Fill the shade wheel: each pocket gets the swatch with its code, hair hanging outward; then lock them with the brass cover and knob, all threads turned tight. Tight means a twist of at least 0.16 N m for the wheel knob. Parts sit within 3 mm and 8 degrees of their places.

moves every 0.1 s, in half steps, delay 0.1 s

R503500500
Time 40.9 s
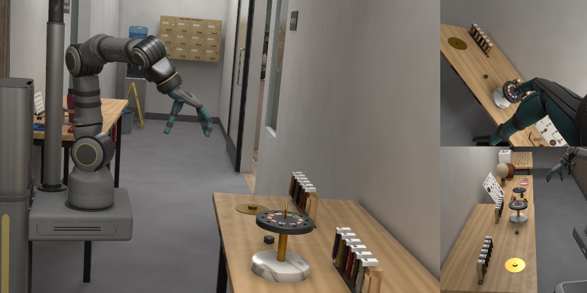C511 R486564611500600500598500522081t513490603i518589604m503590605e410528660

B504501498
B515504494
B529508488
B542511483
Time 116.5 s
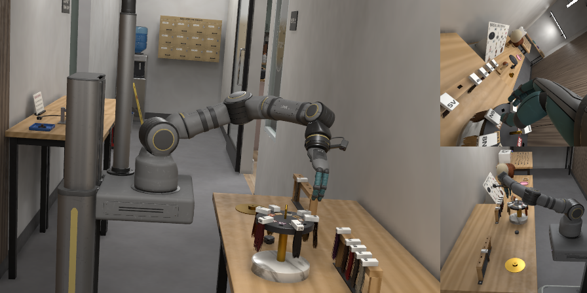C511 R570597607493600495496495400026t513520605i518558606m503559606e522558696

B493475500
B490462500
B487451500
B485444501
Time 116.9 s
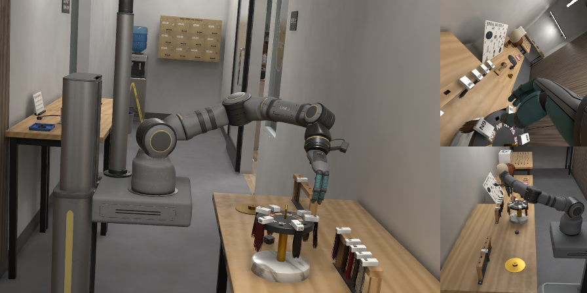C511 R569597600492600495496494400026t513520605i518558606m503559606e520558686

B484440501
B484440500
B485442500
B486447500
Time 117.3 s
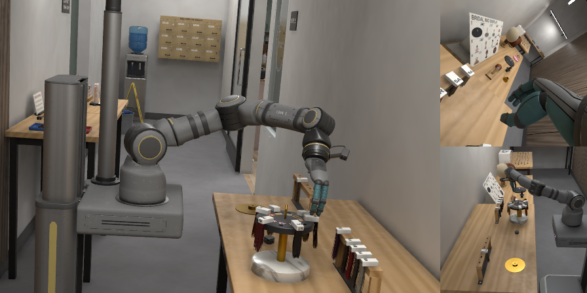C511 R564597572493600495497495400026t513520605i518558606m503559606e515558661

B488455500
B491466500
B495479500
hold
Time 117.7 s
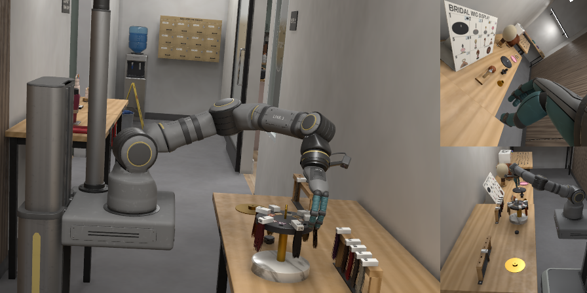C511 R560597551493600495497495400026t513520605i518558606m503559606e512558641

hold
hold
hold
hold
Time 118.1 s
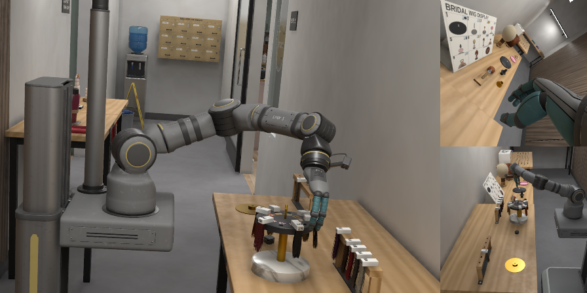C511 R560597550493600495497495400026t513520605i518558606m503559606e511558639

hold
hold
R500496493500488500500t500498500i500502500m500502500
R502494487498472499500t500493500i500508500m500508500
R518498493500448497500t500488500i500512500m500512500
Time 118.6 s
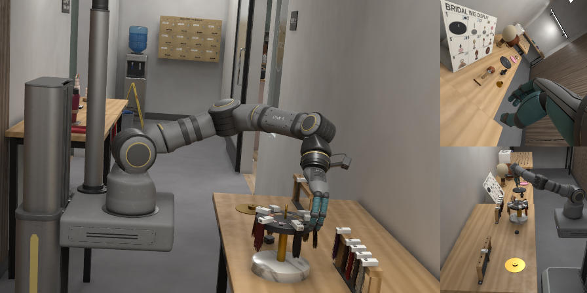C511 R560597550493600495498495400027t513520605i518559606m503559606e511557639

R534506508500426497500
R554514528501412496500
R565520546499406494500
R572524561501406496500
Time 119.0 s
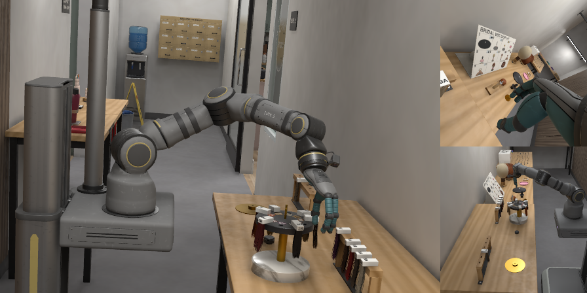C511 R565598550496600493535495406049t513509605i518570606m503570606e507549639

R576526572501406496500e463442452
R577528580501408496500e471456441
R578530586502408494500e482470434
R574532588504408495500
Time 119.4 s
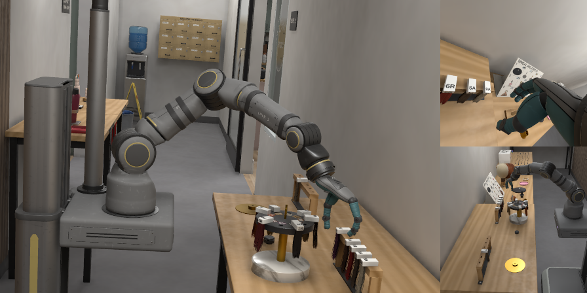C511 R578603561502600493578494438050t513508605i518570606m503571606e500538632

R571536585504410495500
R558542576504416495500
R544550565505428496500
R525550544504450498500
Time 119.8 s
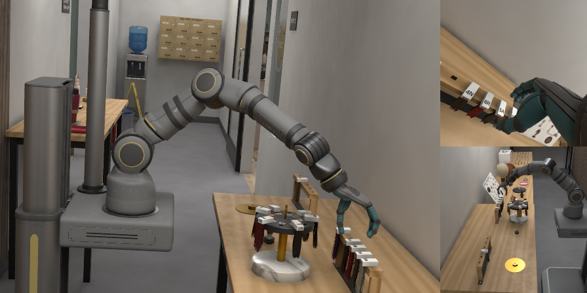C511 R590609576507600497599492485050t513508605i518570606m503571606e500538621

R511546526504472498500
R503532510
hold
hold
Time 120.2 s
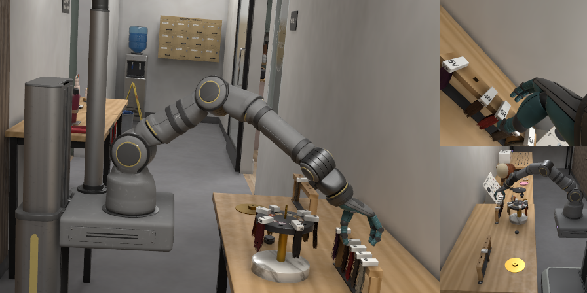C511 R594616581509600500599491507050t513508605i518570606m503571606e503541615

hold
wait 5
R499500502
hold
hold
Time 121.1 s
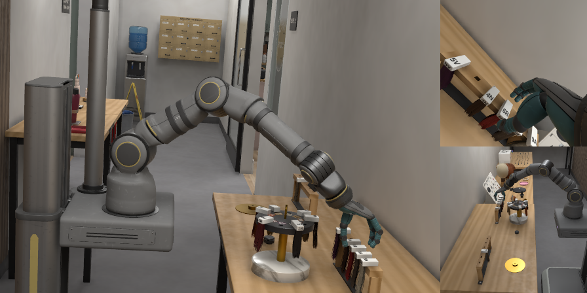C511 R593617582509600500599491507050t513508605i518570606m503571606e503542615

hold
hold
R503508500t500505500i500496500m500495500
R503514500
R502516501502500501500t500506500i500496500m500494500
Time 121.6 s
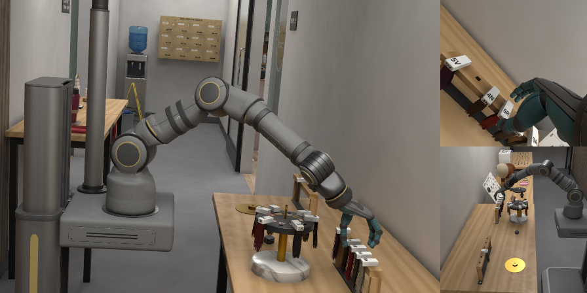C511 R594618582509600500599491507046t513510605i518569606m503569606e503542615

R500512500t500505500i500495500m500494500
Rt500504500i500495500m500494500
Rt500504500i500494500m500494500
Rt500504500i500494500m500497500
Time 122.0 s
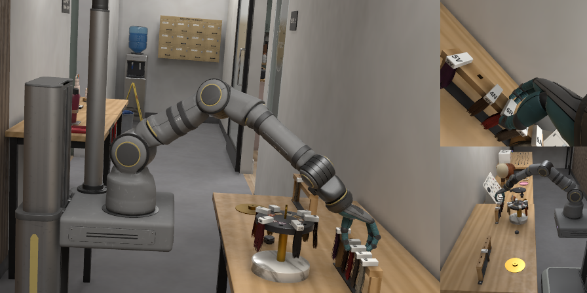C511 R594620582509600501599491507035t513515605i518563606m503562606e504543615

R500498500t500499500i500496500m500499500
Rt500505499i500496499m500497499
R500494500t501511498i499494498m501495498
R500484500t501516497i499491498m501494498
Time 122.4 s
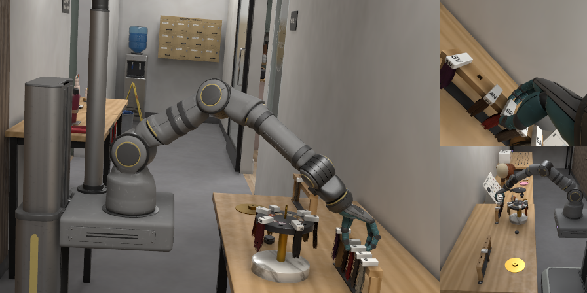C511 R594620582509600501599491507033t513515605i518561606m503561606e504543615

R498470499
R489450492t501515497i500491498m500494498
R475430486
R450406480
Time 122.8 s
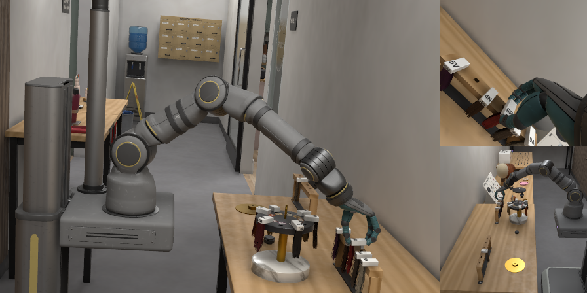C511 R593616582509600501599491507031t513516605i518560605m504561605e503541615

R424390478
R397386481e410422520
R376394485499500502500
R361410496
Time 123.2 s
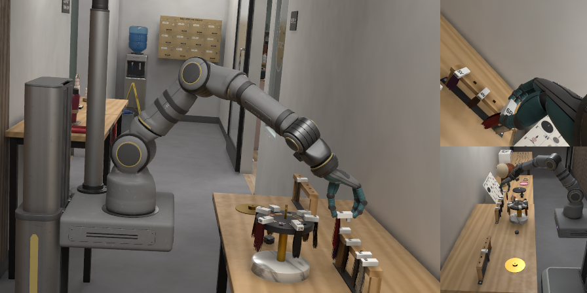C511 R580597578509600501599491507031t513516605i518560605m503560605e492531617

R351426506500502503500
R344446521499502504500
R344466536501502506500
R351496556500502507500
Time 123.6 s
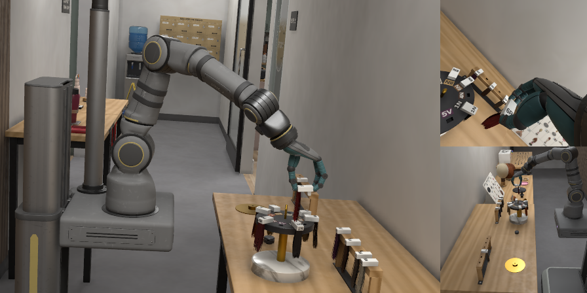C511 R555584580508600500599492506031t513516605i518560605m503560605e468519620

R365522574500504507500
R399552595498504509500
R435576607
R480592600498502506500
